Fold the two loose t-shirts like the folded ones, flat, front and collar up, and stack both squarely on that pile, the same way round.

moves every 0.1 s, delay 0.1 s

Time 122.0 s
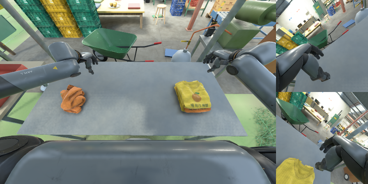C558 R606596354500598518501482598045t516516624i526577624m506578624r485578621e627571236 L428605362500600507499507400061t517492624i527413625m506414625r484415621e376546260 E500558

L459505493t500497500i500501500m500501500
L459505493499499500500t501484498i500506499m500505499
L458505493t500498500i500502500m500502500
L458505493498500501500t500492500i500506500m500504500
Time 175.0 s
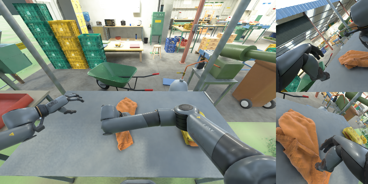C542 R478649330487599491581515557048t517514623i526579625m506579625r485579621e552584304 L409610341533582547453557433060t517492624i527415624m506415624r484415621e375544226 E500542

R500517500499502501500
R500516500
R500515500
R500513500
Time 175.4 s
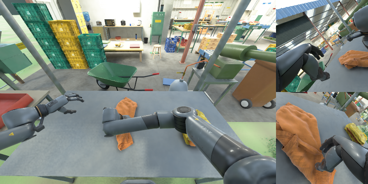C542 R478657330486598490582517555048t517514623i526579625m506579625r485579621e551587302 L408610341533582547453557433060t517492624i527415624m506415624r484415621e375544226 E500542

R501510500
R501505500
R500502500
hold
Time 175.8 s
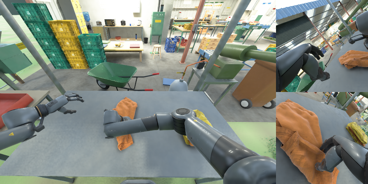C542 R478659330486599490582517555048t517514623i526579625m506579625r485579621e550588301 L408610341533582547453557433060t517492624i527415624m506415624r484415621e375544226 E500542

hold
Rt500504500i500496500m500496500r500496500
Rt500505500i500495500m500495500r500495500
R500499499i500495500m500495500
Rt500504500i500495500m500495500r500495500
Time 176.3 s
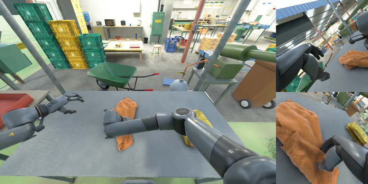C542 R478660330486599490582517555041t517518623i526575625m506576625r485575621e550588301 L408610341533582547453557433060t517492624i527415624m506415624r484415621e375544226 E500542

R500500500t500503500i499495500m500495500r500495500
Rt500503500i500495500m500495500r500495500
Rt500504500i499495500m500495500r500495500
Ri499494500m500495500r500495500
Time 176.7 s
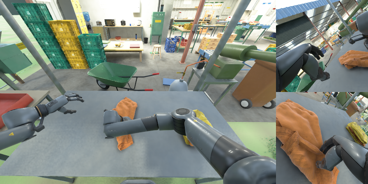C542 R478660330486599490582517555032t517521623i526570625m506570625r485570621e550588301 L409610341533582547453557433060t517492624i527415624m506415624r484415621e375544226 E500542

Rt500504500i499494500m500495500r500495500
Rt500504500i499494500m500495500r500495500
Rt500504500i499494500m500495500r500495500
Rt500504500i499494500m500495500r500495500
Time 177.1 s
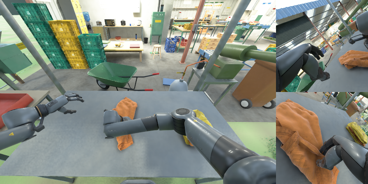C542 R478660330486599490582517555021t517525623i525563625m506564625r486564621e550588301 L408610341533582547453557433060t517492624i527415624m506415624r484415621e375544226 E500542

Rt500504500i499494500m500495500r500495500
Rt500504500i499494500m500495500r500495500
Rt500504500i499493500m500495500r500495500
Rt500505500i499493499m500495500r500495500
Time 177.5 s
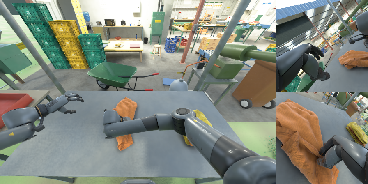C542 R478660330486599490582517555009t517530623i524555626m506557625r487557621e550588301 L408610341533582547453557433060t517492624i527415624m506415624r484415621e375544226 E500542

Rt500505500i499493498m500495500r500495500
Rt500505500m500494500r500495500
Rt500505500m500494500r500495500
Rt500506500m500494500r500495500
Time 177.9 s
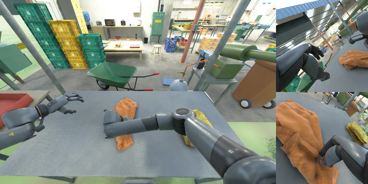C542 R478660330486599490582517555001t517534624i524550624m506552625r487552621e550588301 L408610341533582547453557433060t517492624i527415624m506415624r484415621e375544226 E500542

Rt500507499
Rm500497498
Rt502522492i499488496m500493496
Rt505536483i498480491m500489493
Rt507542477i498475487m500486492
